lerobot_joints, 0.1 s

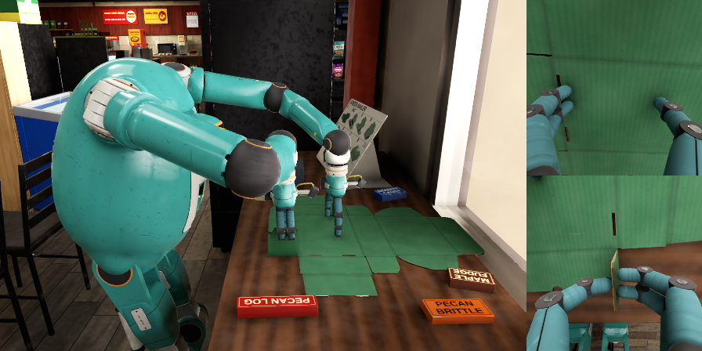R joints 72 50 -74 121 -109 83 -4, 358 -112 55, 6 2 -100, -1 -100 -2, 5, tips 0 -11 127, 12 12 129, -12 11 128. L joints 85 30 -86 74 -94 72 -28, 502 52 18, 1 0 -100, 0 -100 0, 111, tips 0 63 145, 12 -65 146, -12 -65 145. Torso joints 485. Base. Camera 323 -1041 527, -2 95 -32, 100 2 -1
{"right_j1.pos": 72.1, "right_j2.pos": 50.3, "right_j3.pos": -74.4, "right_j4.pos": 120.6, "right_j5.pos": -109.4, "right_j6.pos": 83.3, "right_j7.pos": -3.6, "right_grip.pos": 4, "right_thumb_x.pos": 0.0, "right_thumb_y.pos": -10.9, "right_thumb_z.pos": 126.9, "right_index_x.pos": 11.5, "right_index_y.pos": 11.7, "right_index_z.pos": 128.7, "right_middle_x.pos": -11.5, "right_middle_y.pos": 10.5, "right_middle_z.pos": 128.4, "left_j1.pos": 84.5, "left_j2.pos": 30.4, "left_j3.pos": -85.7, "left_j4.pos": 74.1, "left_j5.pos": -94.4, "left_j6.pos": 72.5, "left_j7.pos": -28.3, "left_grip.pos": 88, "left_thumb_x.pos": 0.0, "left_thumb_y.pos": 63.3, "left_thumb_z.pos": 145.3, "left_index_x.pos": 11.5, "left_index_y.pos": -64.9, "left_index_z.pos": 145.7, "left_middle_x.pos": -11.5, "left_middle_y.pos": -64.9, "left_middle_z.pos": 145.4, "t1.pos": 485.1, "forward.pos": 0.0, "left.pos": 0.0, "turn_left.pos": 0.0}

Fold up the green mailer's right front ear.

{"right_j1.pos": 72.5, "right_j2.pos": 50.4, "right_j3.pos": -75.1, "right_j4.pos": 122.2, "right_j5.pos": -112.4, "right_j6.pos": 84.1, "right_j7.pos": -1.8, "right_grip.pos": 5, "right_thumb_x.pos": 0.0, "right_thumb_y.pos": -10.9, "right_thumb_z.pos": 127.9, "right_index_x.pos": 11.5, "right_index_y.pos": 12.7, "right_index_z.pos": 129.7, "right_middle_x.pos": -11.5, "right_middle_y.pos": 11.5, "right_middle_z.pos": 129.4, "left_j1.pos": 83.5, "left_j2.pos": 29.8, "left_j3.pos": -86.3, "left_j4.pos": 73.0, "left_j5.pos": -95.1, "left_j6.pos": 71.3, "left_j7.pos": -28.8, "left_grip.pos": 85, "left_thumb_x.pos": 0.0, "left_thumb_y.pos": 62.4, "left_thumb_z.pos": 145.6, "left_index_x.pos": 11.5, "left_index_y.pos": -61.1, "left_index_z.pos": 147.1, "left_middle_x.pos": -11.5, "left_middle_y.pos": -61.5, "left_middle_z.pos": 146.6, "t1.pos": 483.7, "forward.pos": 0.0, "left.pos": 0.1, "turn_left.pos": 0.0}
